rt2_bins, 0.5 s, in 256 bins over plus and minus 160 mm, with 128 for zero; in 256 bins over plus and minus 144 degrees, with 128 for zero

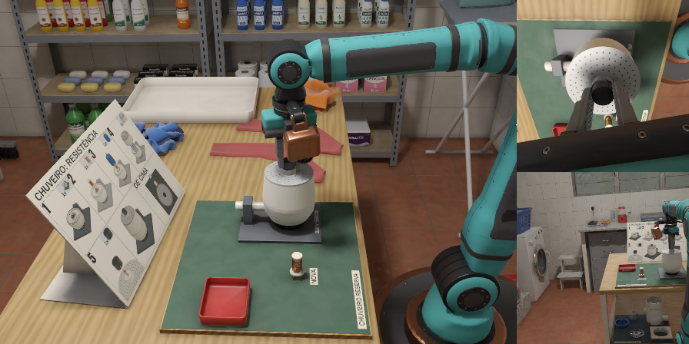R 509 -3 188, 0 0 -100, -99 -17 0, 27. Camera 564 1036 805, 1 -85 -53, -100 1 -3

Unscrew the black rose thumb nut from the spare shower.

0 128 128 128 128 128 171 254
